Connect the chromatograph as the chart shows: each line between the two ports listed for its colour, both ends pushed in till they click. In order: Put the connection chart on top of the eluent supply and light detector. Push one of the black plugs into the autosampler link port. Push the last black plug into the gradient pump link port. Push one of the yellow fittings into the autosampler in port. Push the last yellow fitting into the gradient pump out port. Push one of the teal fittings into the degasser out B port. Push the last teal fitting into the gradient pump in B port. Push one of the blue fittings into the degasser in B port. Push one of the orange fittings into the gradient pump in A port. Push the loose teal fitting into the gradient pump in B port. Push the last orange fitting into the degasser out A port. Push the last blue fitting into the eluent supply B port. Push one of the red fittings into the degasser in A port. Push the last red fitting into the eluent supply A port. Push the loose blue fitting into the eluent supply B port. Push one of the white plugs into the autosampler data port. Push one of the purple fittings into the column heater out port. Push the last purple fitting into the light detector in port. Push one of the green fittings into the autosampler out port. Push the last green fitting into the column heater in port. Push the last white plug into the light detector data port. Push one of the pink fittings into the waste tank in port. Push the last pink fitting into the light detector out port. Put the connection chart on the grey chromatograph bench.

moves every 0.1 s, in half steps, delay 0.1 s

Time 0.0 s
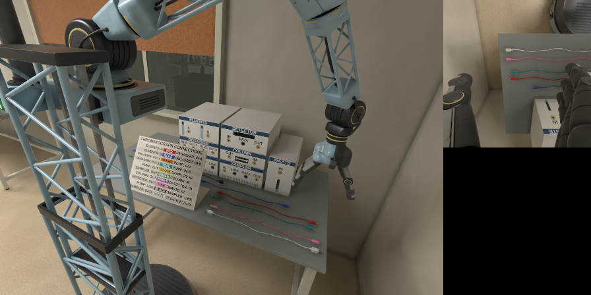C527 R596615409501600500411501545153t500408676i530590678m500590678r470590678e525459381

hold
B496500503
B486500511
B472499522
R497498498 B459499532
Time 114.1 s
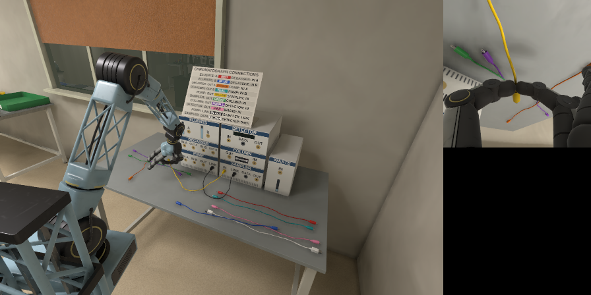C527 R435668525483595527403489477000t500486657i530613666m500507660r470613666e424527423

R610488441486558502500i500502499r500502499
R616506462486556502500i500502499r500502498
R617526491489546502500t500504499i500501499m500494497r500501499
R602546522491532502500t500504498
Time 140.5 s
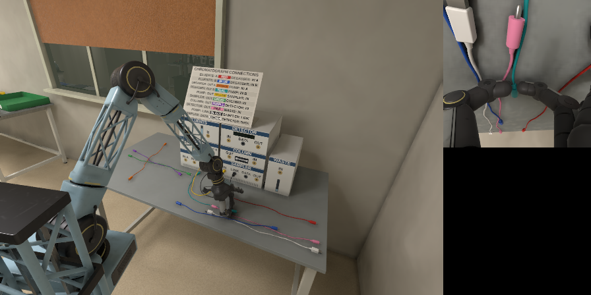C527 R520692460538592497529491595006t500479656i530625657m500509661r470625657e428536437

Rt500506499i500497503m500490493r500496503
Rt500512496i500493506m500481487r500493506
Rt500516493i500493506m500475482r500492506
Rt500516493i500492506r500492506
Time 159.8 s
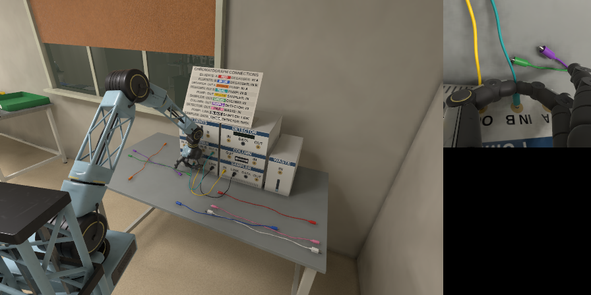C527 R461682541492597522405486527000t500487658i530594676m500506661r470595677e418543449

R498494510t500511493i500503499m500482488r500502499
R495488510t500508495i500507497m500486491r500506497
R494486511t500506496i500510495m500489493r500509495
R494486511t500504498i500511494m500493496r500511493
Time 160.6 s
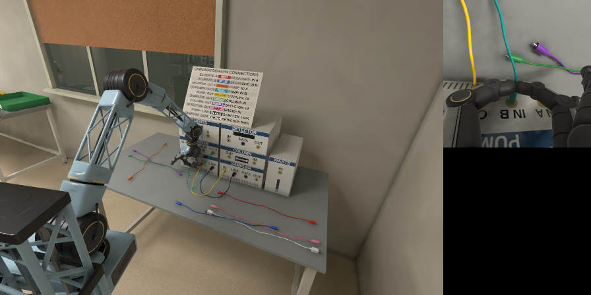C527 R459680542492597522405486527000t500486660i530613666m500506661r470612667e417543449

R502496506
hold
R501494504
R500490503
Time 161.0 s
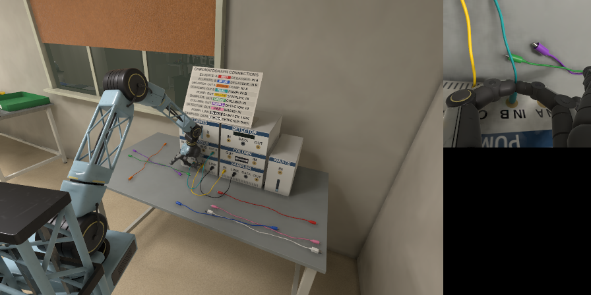C527 R459680542492597522405486527000t500486660i530613666m500506661r470613666e417542449

R502490506t500507496m500490494
R505494512t500508495i500499501m500489493
R508498515m500488493r500499500
R508498515
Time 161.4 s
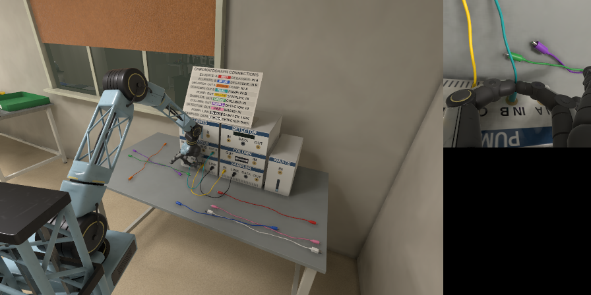C527 R459679543492597522405486527000t500486660i530613666m500506661r470613666e417543449

R505496512t500509494i500498501m500487492r500498501
R506496513i500497501m500486491r500498501
hold
R506496513t500510493i500498501m500484490r500498502
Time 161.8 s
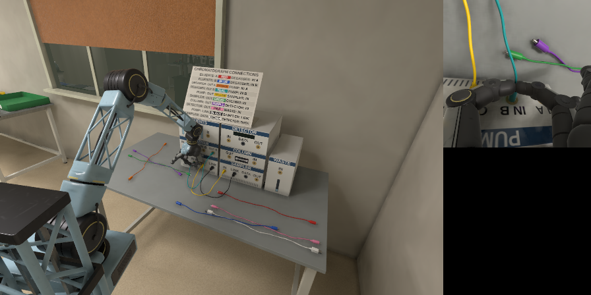C527 R459679543492597522405486526000t500486660i530609668m500506661r470610668e417543449

hold
Rt500511492i500498502m500483489r500497502
hold
Rt500512492i500497502m500482488r500497502
Re522500494
Rt500513491i500497502m500480487r500497502e535498488
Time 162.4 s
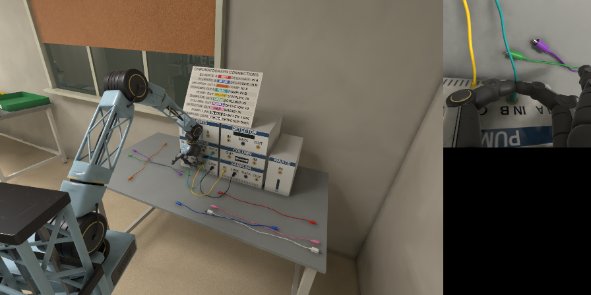C527 R459679543492597522405486527000t500486660i530607670m500506661r470607670e418543449

Re539498487
Rt500514491i500497502m500479486r500497501e536500487
Re536502487
Rt500515490i500497501m500478485r500498501e536502487
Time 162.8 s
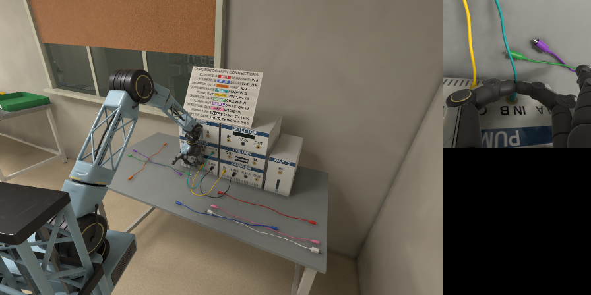C527 R459679543492597522405486527000t500486660i530604672m500506661r470603672e426542445

R506498513i500497501m500477484r500498501e538502488
Re536504490
Rt500516489i500498501m500476483r500497502e535504488
Ri500498501m500475482e535506488
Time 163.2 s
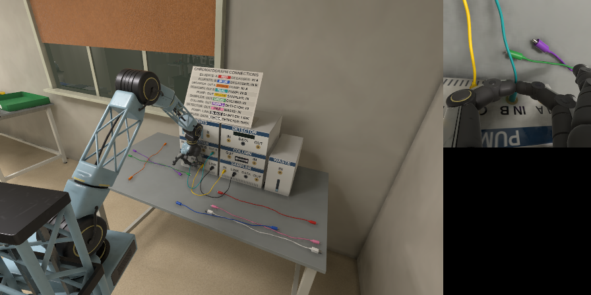C527 R459679543492597522405486527000t500486660i530601673m500506661r470601673e432542443

Rt500517488i500497502r500497502e538506488
Rm500474481r500497501e538506488
Ri500498501e533506489
R504498507t500511492i500506497m500483487r500506497
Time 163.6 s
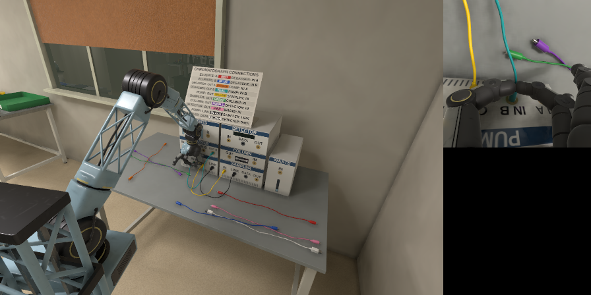C527 R459679543492597522405486527000t500486660i530598675m500506661r470597675e439543440

R501498502t500498497i500517490m500501495r500517490
Rt500490499i500521486m500515499r500521487
Rt500489500i500516489m500517500r500518487
Rt500490500i500512490m500515502r500513490
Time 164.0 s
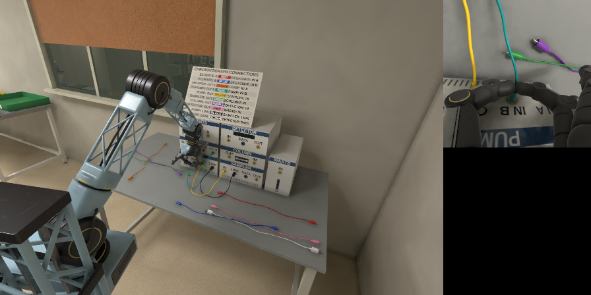C527 R460679544492597522405486527009t500481658i530615664m500513659r470615665e440543439

R499500498t500495500i500507494m500506501r500507494
R498494494t500499499
R496484490
R491474481
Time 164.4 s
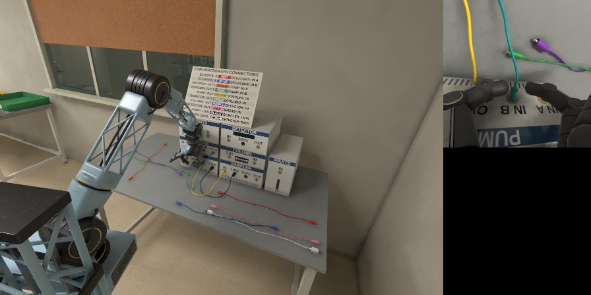C527 R459678543492597523405486526025t500475657i530624657m500523660r470624657e439541438

R486468472
R482462458
R477458446500502500500
R472454429500518500500
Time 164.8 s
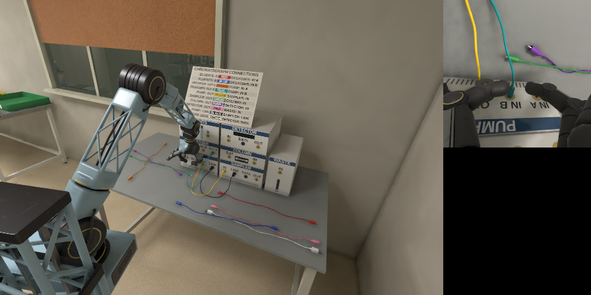C527 R456671536492597523405486527025t500475657i530624657m500523660r470625657e435534429

R473452420500536500500
R476460428500554500500
R485474444500566500500
R489484457499568498500
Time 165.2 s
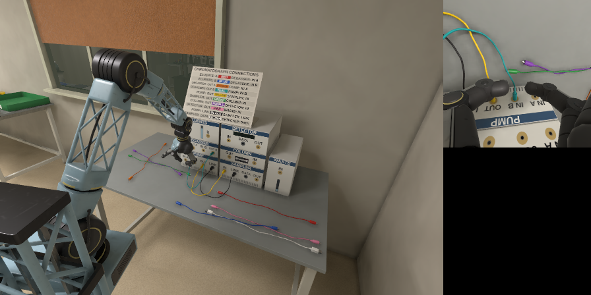C527 R451662521500597525417486554024t500475657i530624657m500523660r470625657e421523417

R491486463499564498500
R494488466499562496500
R494492466499562496500
R494492468499560496500
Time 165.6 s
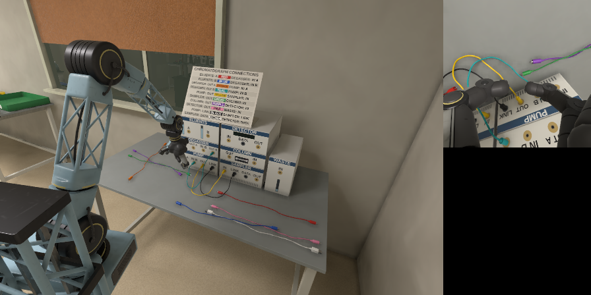C527 R450660513512597523451486586024t500475657i530624657m500523660r470625657e409519413

R495492467497560497500
R496494469497562497500
R496496469497566497500
R496496469497568497500
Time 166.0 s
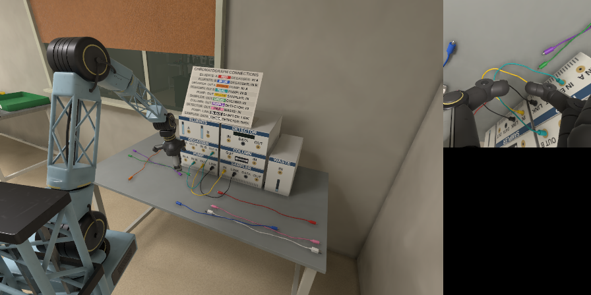C527 R449658505522596515494486599024t500475657i530624657m500523660r470625657e401518412

R498496467497570497500
R497496466496572495500
R497498466496574495500
R497500466496574498500
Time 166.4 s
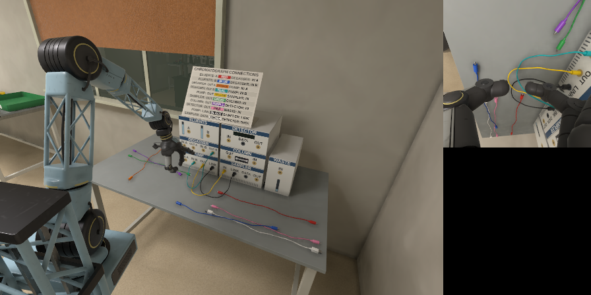C527 R448657498528596500545487588024t500475657i530624657m500523660r470625657e395519415

R498500467496574498500
R498500467496574498500
R498502467496574498500
R499502466494574500500
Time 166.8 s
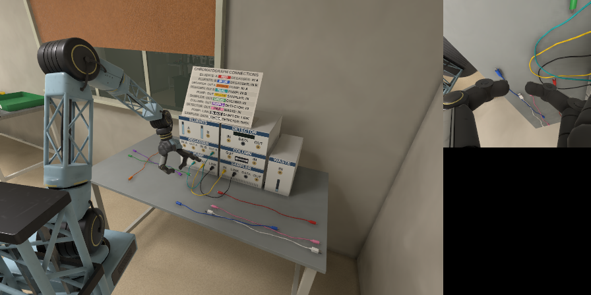C527 R448657490524596484585488552024t500475657i530624657m500523660r470625657e392521419

R501502467496574501500
R501504467496574501500
R502506466496574501500
R502506466497574503500
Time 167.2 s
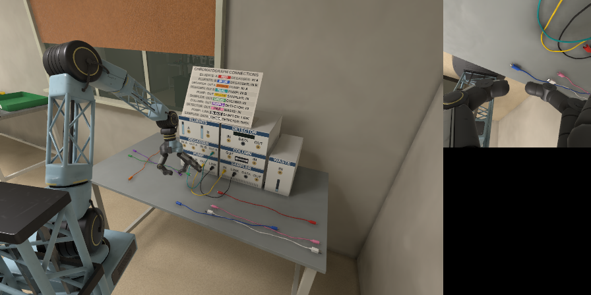C527 R448658483511595472599489500024t500475657i530624657m500523660r470625657e392523424

R502506466497574503500
R502506466497574503500
R502508466497574503500
R502510466497574503500
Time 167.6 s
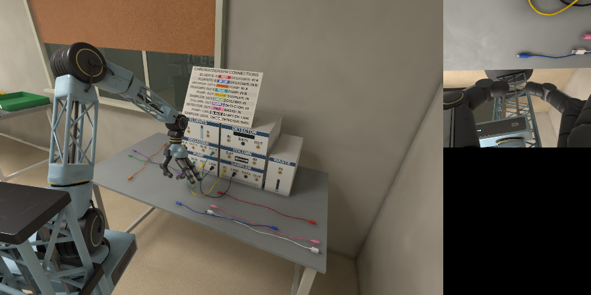C527 R447659475493595469585490448024t500475657i530624657m500523660r470625657e395524426

R504512465498574504500
R505514466500572503500
R505516466500572503500
R506518468500574503500
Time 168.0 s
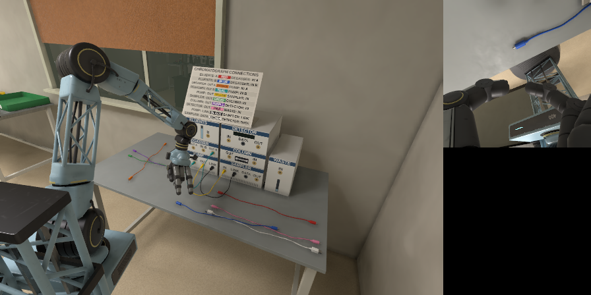C527 R448662468475594477545490411024t500475657i530624657m500523660r470625657e398524425

R508520469501574504500
R511522470501574504500
R514528474500574503500
R515532481500572503500
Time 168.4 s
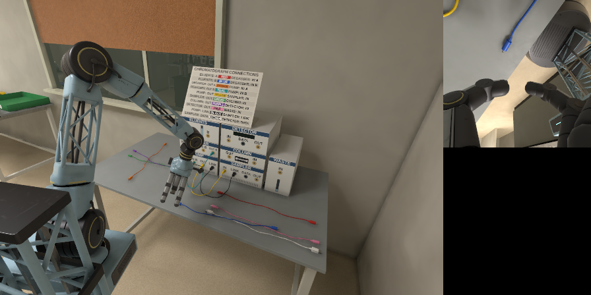C527 R450667462465593495491491401024t500475657i530624657m500523660r470625657e402524424

R519536491501570502500
R521538503503570500500
R520536514503564500500e508514522
R518530521501554502500
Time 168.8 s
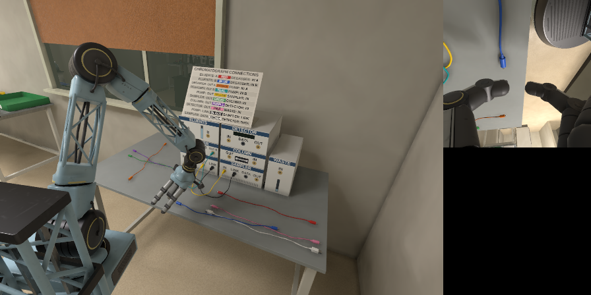C527 R454675462465593514443491418024t500475657i530624657m500523660r470625657e405526427

R515522524503542500500
R513516521503532500500
R508510512502520499500
R502504506
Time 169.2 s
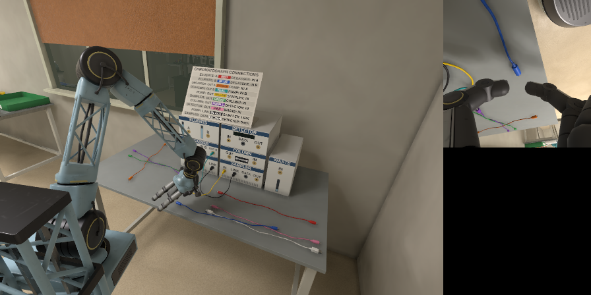C527 R457679467470592525422491438024t500475657i530624657m500523660r470625657e405528431

hold
hold
R500502500
R499518498
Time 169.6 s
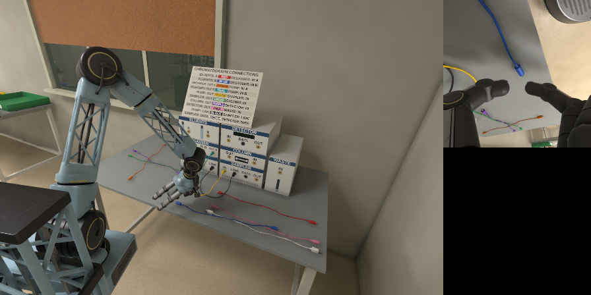C527 R457680467471592525421492440024t500475657i530624657m500523660r470625657e405528430

R500536497500502500500
R500548497500504500500
R500548497500504500500
R500540497
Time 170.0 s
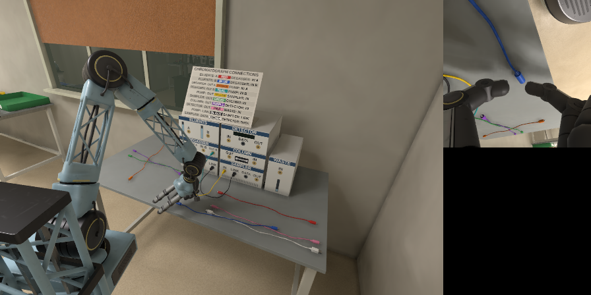C527 R457687467471592526420491441024t500475657i530624657m500523660r470625657e409532437

R500528500
R499514498
Rt500499501
Rt500499502
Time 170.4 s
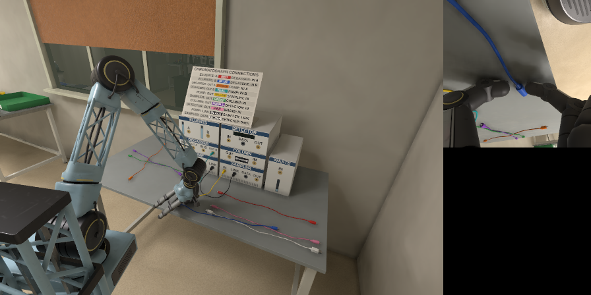C527 R457692467472592526419492441024t500476656i530624657m500523660r470625657e410534440

hold
Rt500500502m500498500
Rt500504502m500495500
R499506498m500495500
Rt500503501m500495500
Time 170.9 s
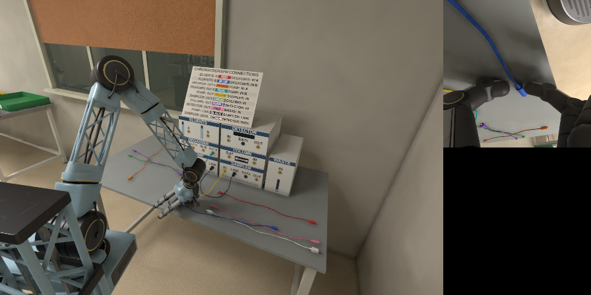C527 R457692467472592526419492441019t500478657i530624657m500520660r470625657e410534440

Rt500502501m500495500
R496498498t500502501m500495500
R496488498m500495500
R497480500t500503501m500495500
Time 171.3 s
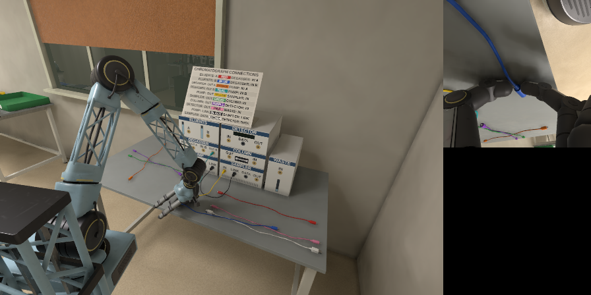C527 R457692466472592526419492441010t500481657i530624657m500514660r470625657e410533439

R500476500t500504501m500495500
R500474500t500504500m500495500
R500470500t500505500m500495500
R500464500t500505500m500494500
